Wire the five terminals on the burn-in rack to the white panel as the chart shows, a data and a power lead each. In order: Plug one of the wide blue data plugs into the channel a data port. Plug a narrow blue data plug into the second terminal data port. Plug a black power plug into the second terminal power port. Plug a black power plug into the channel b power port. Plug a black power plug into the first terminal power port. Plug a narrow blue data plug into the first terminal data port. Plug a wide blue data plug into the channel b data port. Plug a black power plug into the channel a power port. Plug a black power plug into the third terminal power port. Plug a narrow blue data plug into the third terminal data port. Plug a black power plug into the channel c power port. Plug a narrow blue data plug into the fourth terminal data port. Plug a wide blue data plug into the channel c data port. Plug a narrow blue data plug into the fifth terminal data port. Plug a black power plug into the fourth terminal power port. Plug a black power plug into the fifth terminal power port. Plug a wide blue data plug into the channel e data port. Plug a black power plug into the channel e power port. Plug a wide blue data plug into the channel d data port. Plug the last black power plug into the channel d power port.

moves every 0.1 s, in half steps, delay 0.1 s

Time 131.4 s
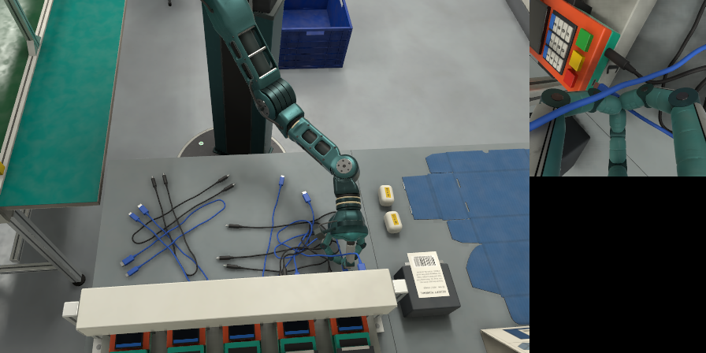C559 R559758343501583445498555583001t500495634i509505637m490506636e515712438

R507508497
R507506495
R507506497
R505506495
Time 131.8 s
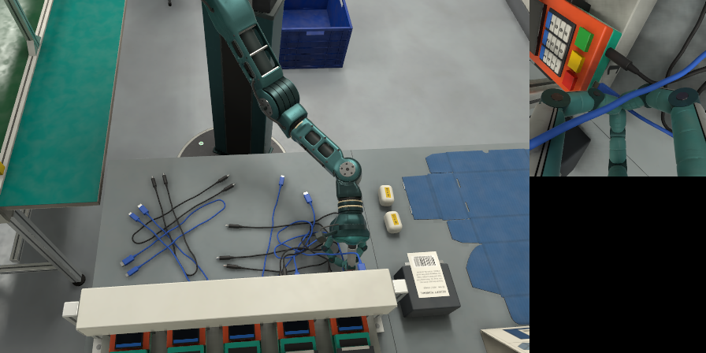C559 R560760342501584445498555584001t500495634i509505637m490506636e517709437

R503500492
R501492492
R499490490
R498490488500500500500
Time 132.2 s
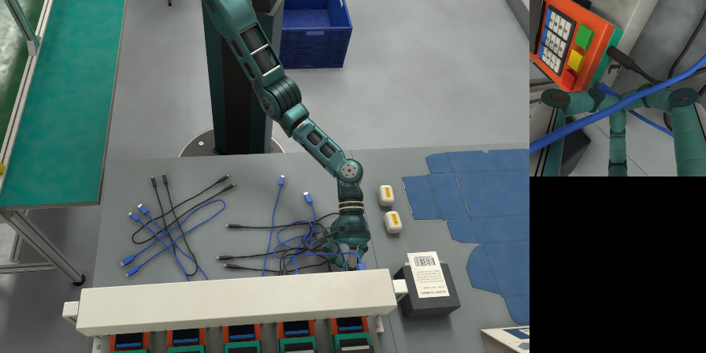C559 R561760342501584445498555584001t500495634i510506637m490506636e517708436

R500492488
hold
hold
R499498490
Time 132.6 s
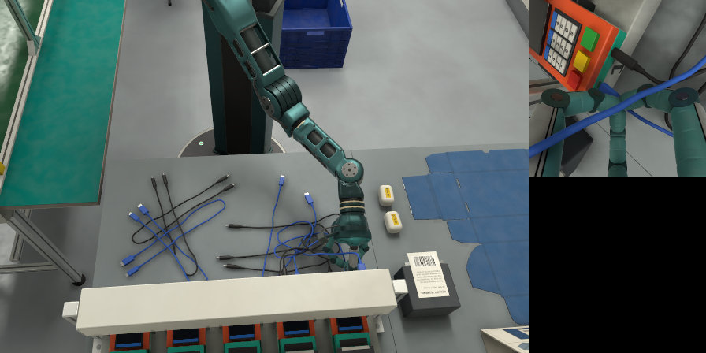C559 R561759341501584445498555584001t500496634i510506637m490505636e517708436

hold
R498496488501500496500
R496494483501500492500
R495494479500500488500
R495496477500500486500
